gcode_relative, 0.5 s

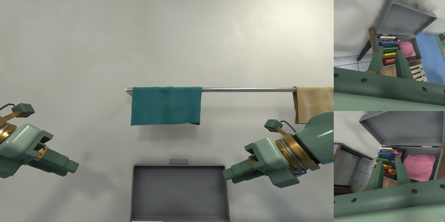R 666 -158 257, 58 62 -52, 47 -78 -41, 24. L 640 225 282, 65 -52 -56, -39 -86 34, 26. Base. Head 0 -6. Camera 316 0 380, 99 0 10, 0 -100 0

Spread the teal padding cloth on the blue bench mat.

T1 G91 G1 X30.7 Y10.5 Z47.2 A0.7 B-14.3 C1.8 S24.1
T2 G91 G1 X33.3 Y-29.6 Z35.8 A-1.6 B-13.9 C-4.5 S25.6
